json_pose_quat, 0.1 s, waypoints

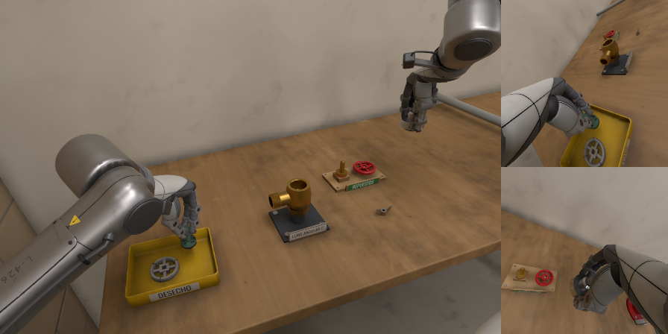R 568 -254 189, 0 0 -100, 91 -42 0, 42, tips 14 20 134, 25 78 135, 7 79 135, -11 46 60. L 500 290 100, 0 0 -100, -77 64 0, 1, tips 17 -42 134, 26 -59 135, 6 -60 135, -11 -47 61. Base. Camera 57 262 510, 81 -20 -55, -29 -96 -7
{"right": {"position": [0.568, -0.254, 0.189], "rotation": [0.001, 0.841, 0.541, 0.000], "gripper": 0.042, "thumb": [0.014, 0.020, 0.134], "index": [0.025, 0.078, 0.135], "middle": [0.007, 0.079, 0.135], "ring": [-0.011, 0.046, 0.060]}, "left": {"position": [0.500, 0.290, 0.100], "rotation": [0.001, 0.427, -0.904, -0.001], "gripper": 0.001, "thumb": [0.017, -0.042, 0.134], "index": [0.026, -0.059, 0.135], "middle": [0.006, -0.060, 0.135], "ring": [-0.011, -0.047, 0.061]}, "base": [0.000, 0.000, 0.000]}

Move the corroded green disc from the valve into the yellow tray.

{"right": {"position": [0.567, -0.254, 0.189], "gripper": 0.027, "thumb": [0.013, 0.039, 0.130], "index": [0.024, 0.069, 0.133], "middle": [0.007, 0.069, 0.132], "ring": [-0.011, 0.045, 0.061]}, "left": {"position": [0.499, 0.290, 0.073], "rotation": [-0.002, 0.430, -0.903, -0.001], "gripper": 0.000, "thumb": [0.015, -0.055, 0.130], "index": [0.024, -0.051, 0.132], "middle": [0.007, -0.054, 0.131]}}
